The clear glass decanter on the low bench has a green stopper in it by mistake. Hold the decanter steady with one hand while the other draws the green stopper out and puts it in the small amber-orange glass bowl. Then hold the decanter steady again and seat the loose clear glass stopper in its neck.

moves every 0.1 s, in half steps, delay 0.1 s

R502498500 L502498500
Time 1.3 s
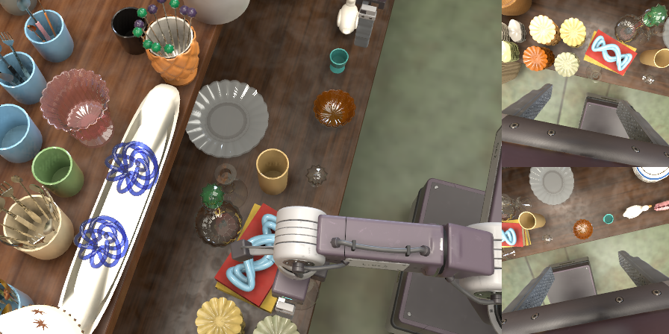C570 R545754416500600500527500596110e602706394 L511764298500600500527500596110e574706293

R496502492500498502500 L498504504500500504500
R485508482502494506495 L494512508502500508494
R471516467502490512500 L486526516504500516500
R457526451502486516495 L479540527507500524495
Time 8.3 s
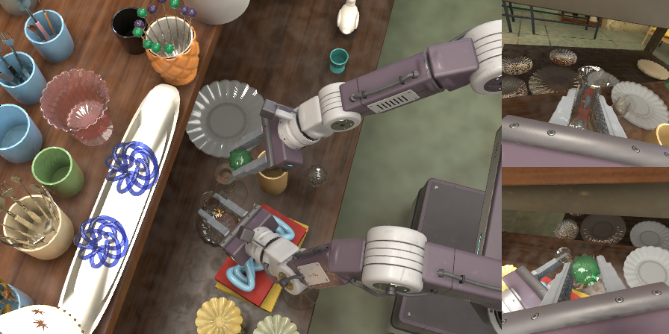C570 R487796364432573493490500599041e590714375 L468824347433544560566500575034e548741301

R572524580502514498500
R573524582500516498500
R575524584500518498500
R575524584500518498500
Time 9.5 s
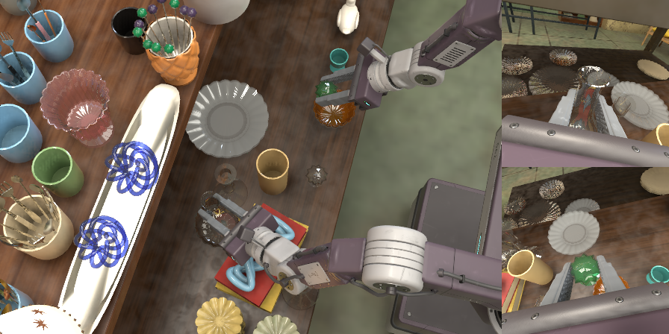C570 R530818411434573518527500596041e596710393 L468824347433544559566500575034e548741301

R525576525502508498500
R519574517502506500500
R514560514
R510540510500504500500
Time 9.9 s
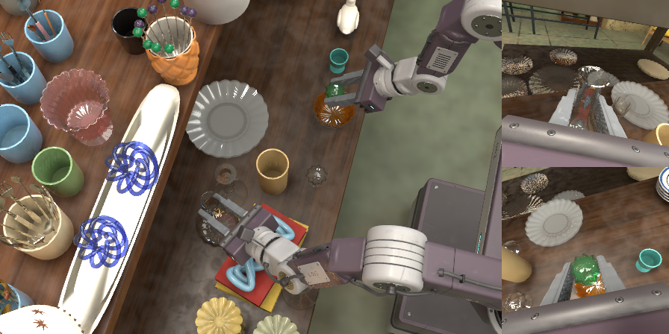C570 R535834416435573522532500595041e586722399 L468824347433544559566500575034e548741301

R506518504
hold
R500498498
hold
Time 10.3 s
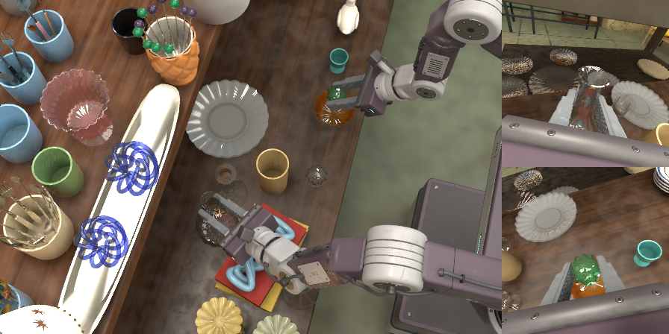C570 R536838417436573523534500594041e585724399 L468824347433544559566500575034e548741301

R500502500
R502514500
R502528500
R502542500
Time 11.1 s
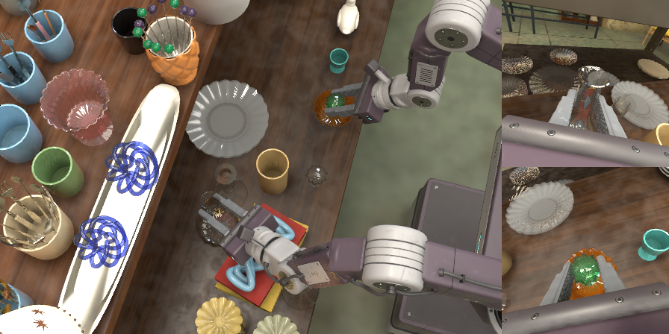C570 R535849417436573523533500594041e579736402 L468824347433544559566500575034e548740301

hold
hold
hold
hold
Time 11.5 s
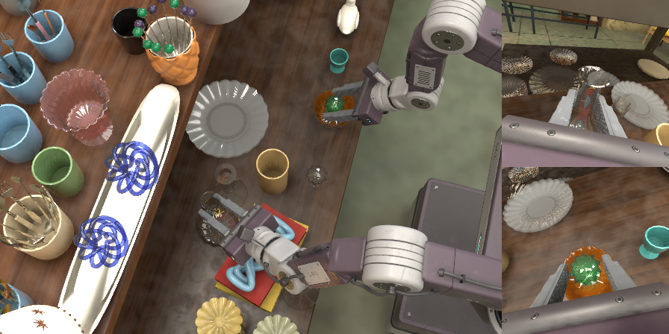C570 R535850417436573523533500594058e578736402 L468824347433544559566500575034e548741301

hold
hold
R500498498
hold
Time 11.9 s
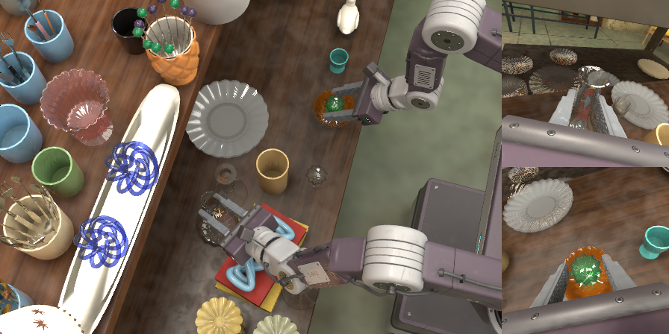C570 R535850417436573523533500594058e578736401 L468824347433544559566500575034e548741301

hold
hold
R510488496
R522476491498500498500
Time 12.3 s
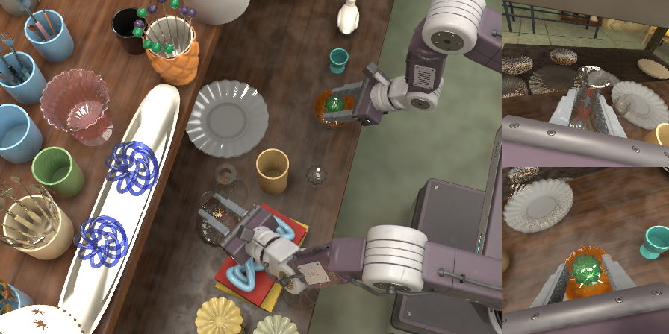C570 R536849417436573523534500594058e579735401 L468824347433544559566500575034e548741301

R538460487498500496500
R545450481498498496503
R543448465498494496500 L502498500
R532456447498488494507
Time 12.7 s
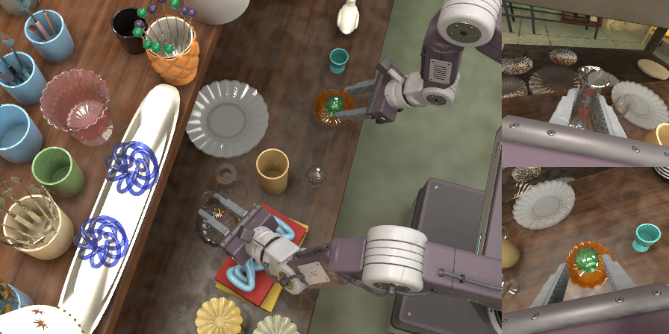C570 R544839412437575521532500595058e584724399 L468824347432544559566500575034e548741301

R510472424500480496500
R487488406500472498512
R475498397500470500500
R473502395500468500504
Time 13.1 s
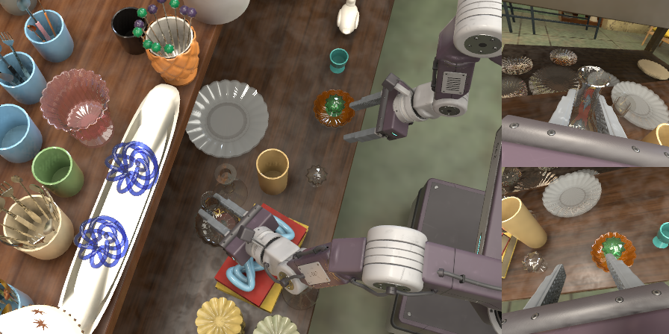C570 R543836394436577510515499599070e585720387 L468824347432544559566500575034e548741301

R473504401498470500500
R477502411498474500500
R482500433498480500500
R489500454500486500500
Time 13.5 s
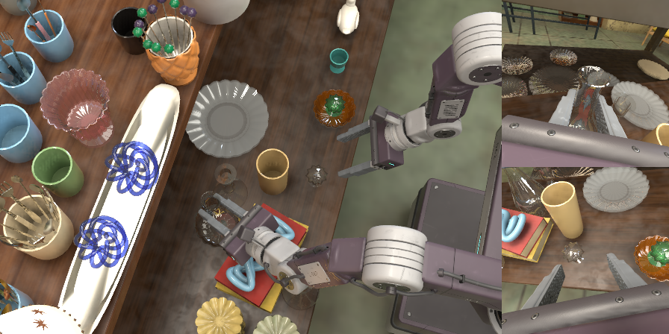C570 R538837375436577498497500600074e584721377 L468824347432544559566500575034e548741301

R493500478
hold
R502500500498498500500
hold
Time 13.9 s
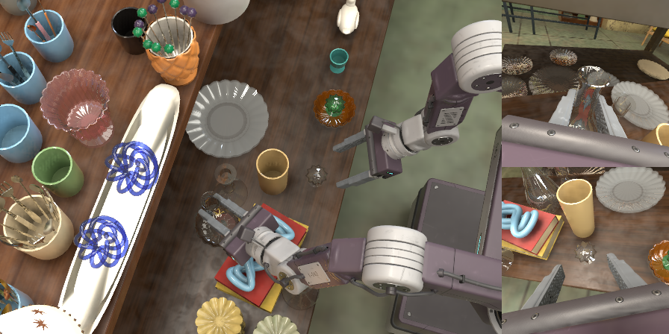C570 R537837373436577496493500600074e584721375 L468824347432544559566500575034e548741301

hold
R490508500500500502500
R480518499500500504495
R470530499
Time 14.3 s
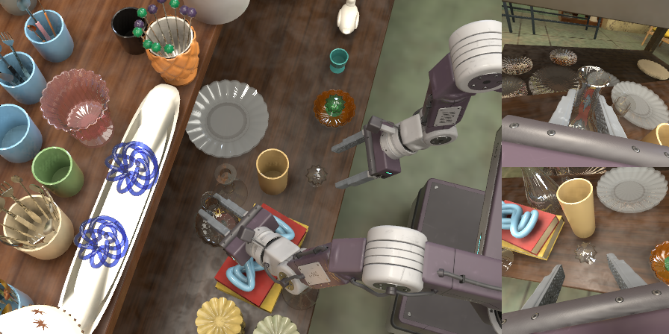C570 R535839372435576496493500600072e582724376 L468824347433544559566500575034e548741301

R462536499500500504493
R460540499500500506500
R462538499500502506497
R468532499
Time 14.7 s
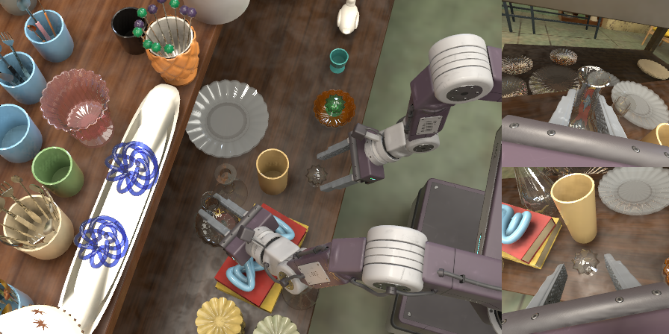C570 R527848372433574496494500600062e576733375 L468824347433544559566500575034e548741301

R476524499498500502500
R488512498
R498502500500500502500
hold
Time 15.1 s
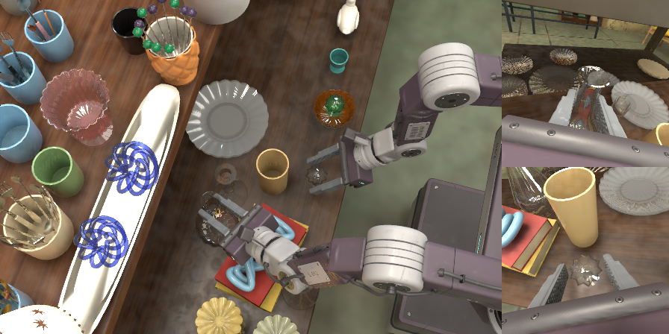C570 R523851372432573496494500600062e574737375 L468824347433544559566500575034e548741301

R502498500500500500460
R500498500500500500460
R500498500500500500460
R500498500500500500490
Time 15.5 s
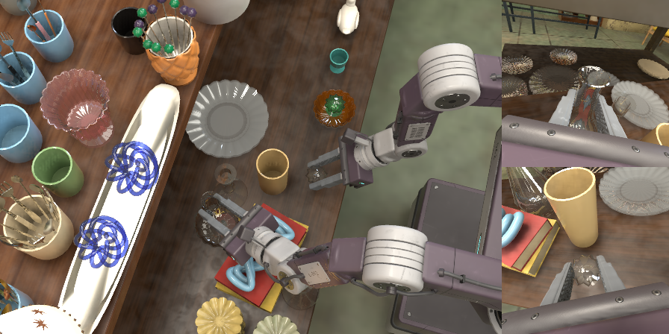C570 R523851372432573496494500600040e574737375 L468824347433544559566500575034e548741301

R500498500500500500490
R502498500500500500490
hold
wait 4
R500484500
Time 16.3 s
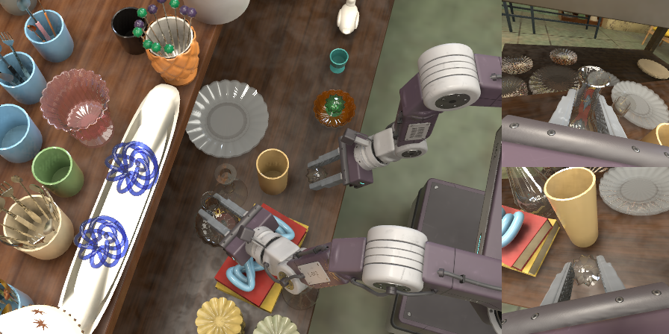C570 R523851372432573496494500600040e574737375 L468824347433544559566500575034e548741301

R498466498
R496442498
R494420496
R492404496500498500500
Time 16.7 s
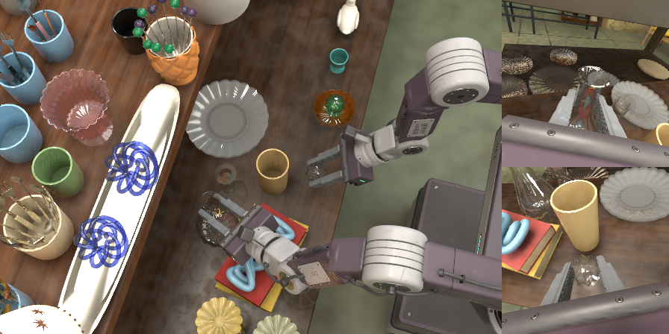C570 R523842372432573496494500600040e580727375 L468824347433544559566500575034e548741301

R490398494
R480398493
R470400487500498502500
R455408483500496502500
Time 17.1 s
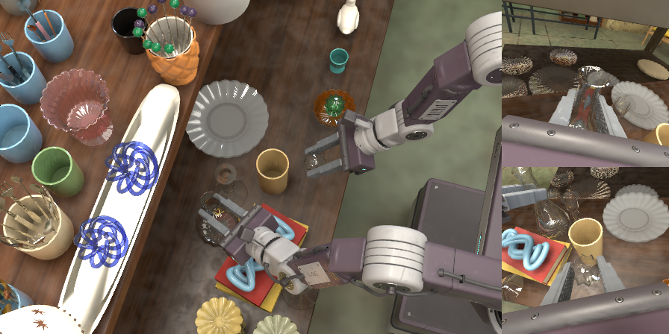C570 R519821370432573495493500600040e593711375 L468824347432544559566500575034e548741301

R441416480500496500500
R429428474500496500500
R423438470500496502500
R417446469500494502500
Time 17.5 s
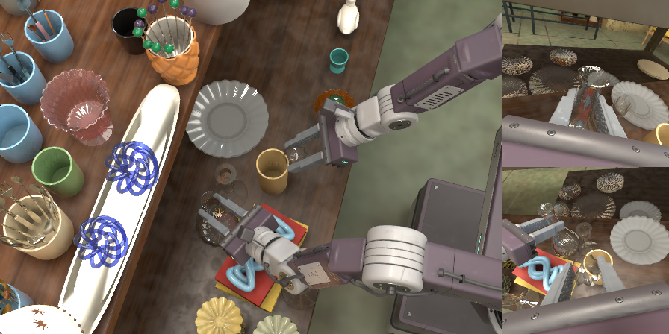C570 R506804365433574493490500599040e596709375 L468824347432544559566500575034e548741301

R415450467
R415454465500496502500
R417460465500496502500
R421472460498494502500
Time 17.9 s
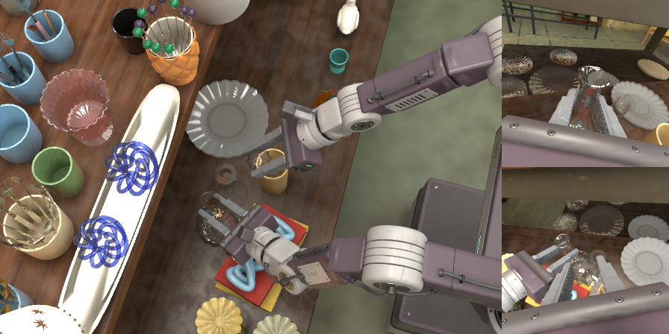C570 R488795358433574491486499599040e588716372 L468824347433544559566500575034e548741301

R427484456498494502500
R437500452500494504500
R447512452500494504500
R459516461
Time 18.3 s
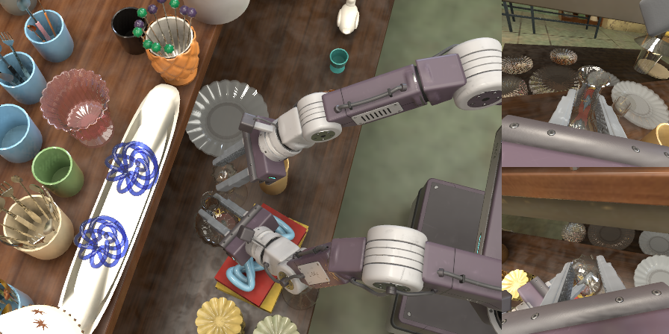C570 R473793349433574488482500598040e579730368 L468824347433544559566500575034e548740301

R473512473498496502500
R488506486
hold
hold
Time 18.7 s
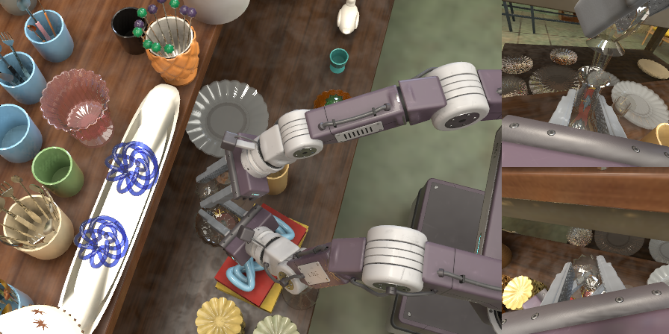C570 R468795344433573486480500598040e575737366 L468824347433544559566500575034e548740301

hold
R502508500
R502516500
R502522500
